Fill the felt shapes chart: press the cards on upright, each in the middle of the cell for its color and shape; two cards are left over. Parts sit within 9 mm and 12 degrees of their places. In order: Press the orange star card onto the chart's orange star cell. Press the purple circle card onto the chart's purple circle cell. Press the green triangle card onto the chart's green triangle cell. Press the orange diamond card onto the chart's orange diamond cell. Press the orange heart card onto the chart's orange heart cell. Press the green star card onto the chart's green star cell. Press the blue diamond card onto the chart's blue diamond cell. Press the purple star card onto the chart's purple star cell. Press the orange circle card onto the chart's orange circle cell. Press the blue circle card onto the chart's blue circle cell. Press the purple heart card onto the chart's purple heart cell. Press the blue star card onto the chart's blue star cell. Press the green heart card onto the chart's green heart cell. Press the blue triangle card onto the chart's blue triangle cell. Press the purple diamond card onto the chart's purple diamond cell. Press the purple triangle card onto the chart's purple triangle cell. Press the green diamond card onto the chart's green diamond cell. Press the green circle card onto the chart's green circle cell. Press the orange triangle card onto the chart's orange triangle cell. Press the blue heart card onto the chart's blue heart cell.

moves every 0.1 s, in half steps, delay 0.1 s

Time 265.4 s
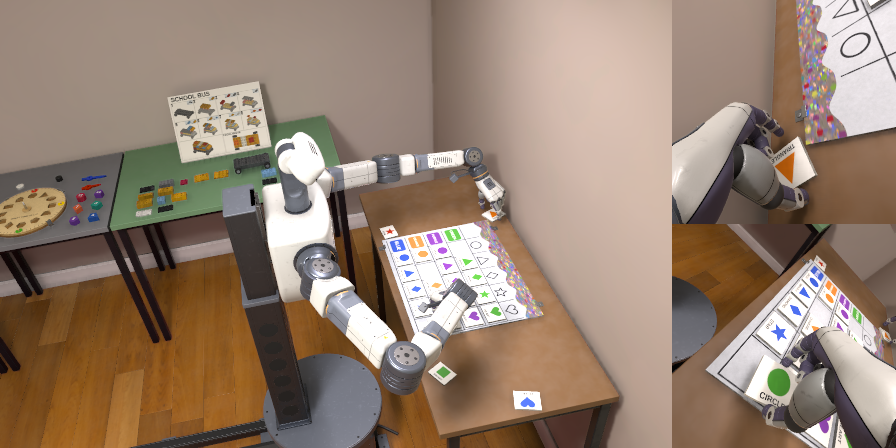C539 R542857561500600499476501597034t515512624i515579626m506544571r490541563l479540557e508797470 L606864691510599507447500585050t515497625i515409625m506457574r490460566l478461559e512805692

R527500580500542500500e545502537
R527500580502542498500e546498541
R525500579502542498500
R525500581500542500500
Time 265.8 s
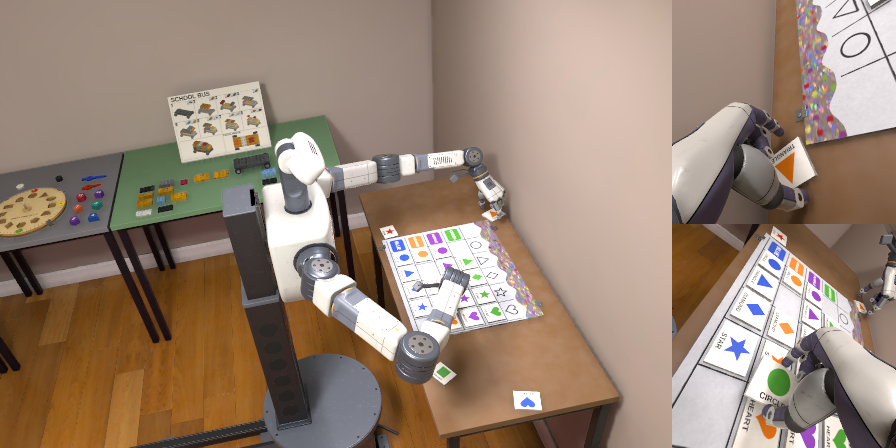C539 R547857577500600500503500600034t515512624i515579626m506544571r490541563l479540557e517797477 L606864691511599507447500585050t515497625i515409625m506457574r490460566l478461559e512805692

R527498582500542500500
R527500582500542500500
R527500580500542498500
R525500579500542498500
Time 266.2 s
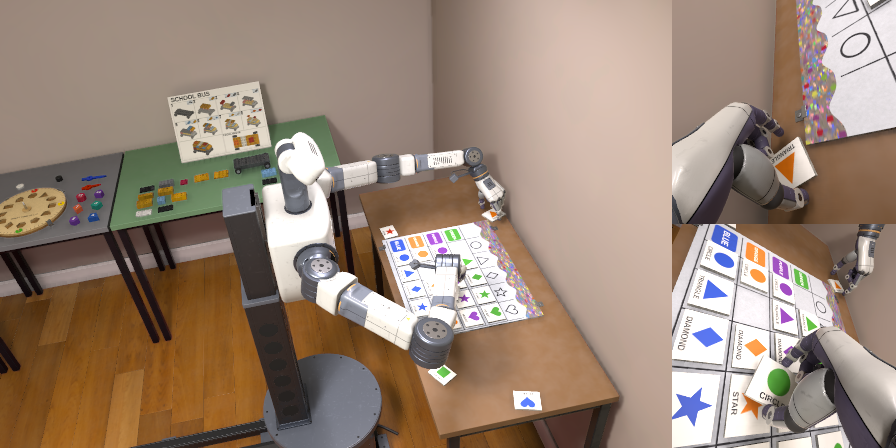C539 R552857593500600499531501595034t515512624i515579626m506544571r490541563l479540557e526799488 L606864691511599507447500585050t515497625i515409625m506457574r490460566l478461559e512805692

R525500579502542500500
R527500582502542500500
R527500582500544500500
R527500582500544498500e533514598
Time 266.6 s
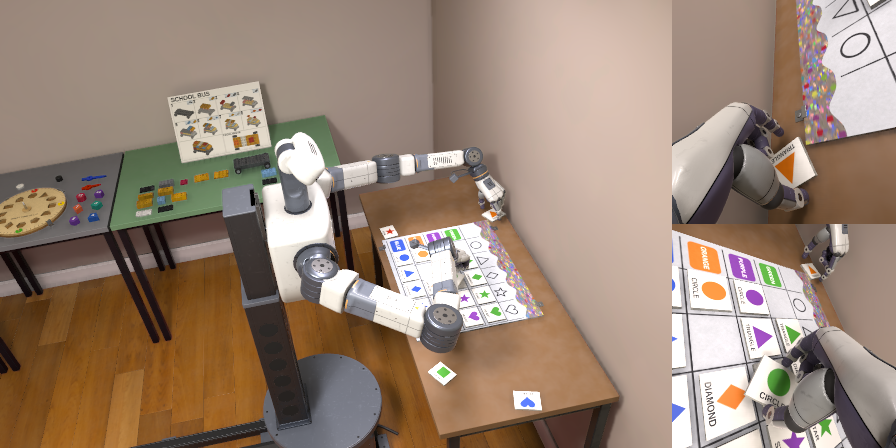C539 R557857609499600500556500583034t515512624i515579626m506544571r490541563l479540557e534803503 L606864691511599507447500585050t515497625i515409625m506457574r490460566l478461559e512805692

R527500582500542498500
R527500582500542498500
R527500580500542500500
R525500579500542500500
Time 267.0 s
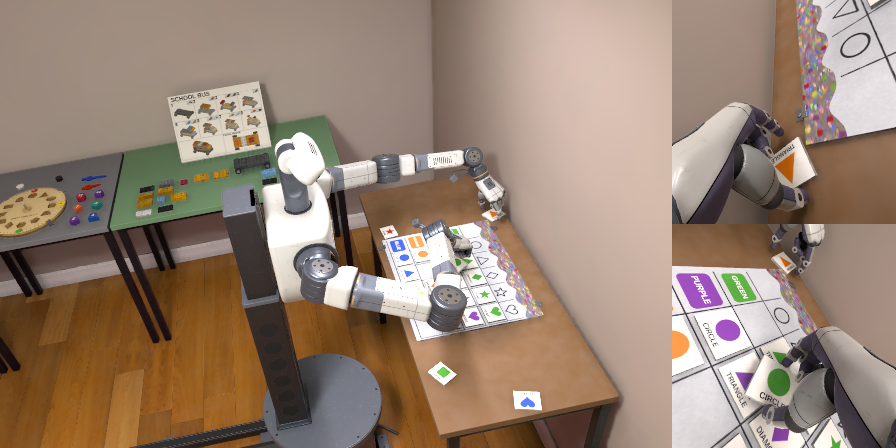C539 R562857625500600500577500564034t515512624i515579626m506544571r490541563l479540557e540806522 L606864691511599507447500585050t515497625i515409625m506457574r490460566l478461559e512806692

R525502579500542500500
R525502581500542498500e498502610
R526506578500540498500e492498609
R521508568500540498500
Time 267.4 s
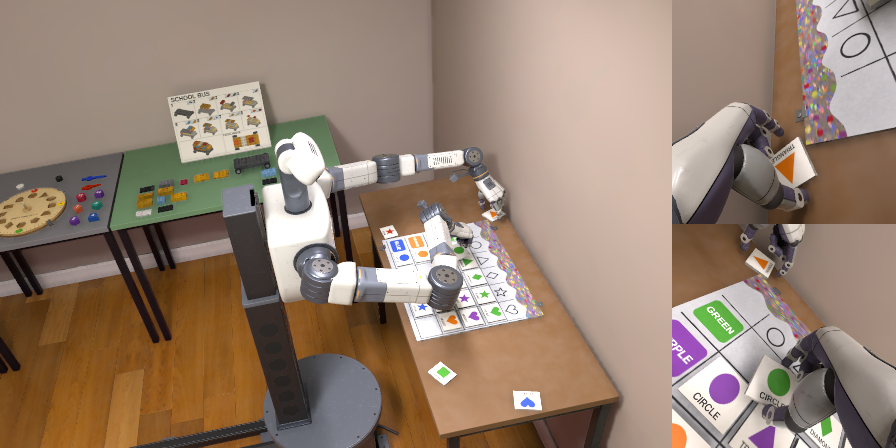C539 R567858640499600500592500539034t515512624i515579626m506544571r490541563l479540557e541808544 L606864691511599507447500585050t515497625i515409625m506457574r490460566l478461559e512806692

R517514551500536500500
R511520535500530500500
R508526520500518500500
R502530509500508498500
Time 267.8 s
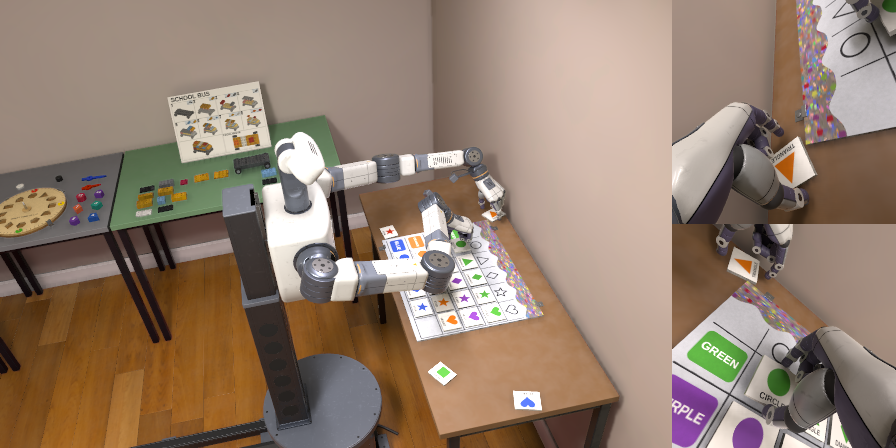C539 R571861650499600500598501518034t515512624i515579626m506544571r490541563l479540557e538809560 L605864691511599507447500585050t515497625i515409625m506457574r490460566l478461559e512805692

R500526502
R500514500
hold
hold
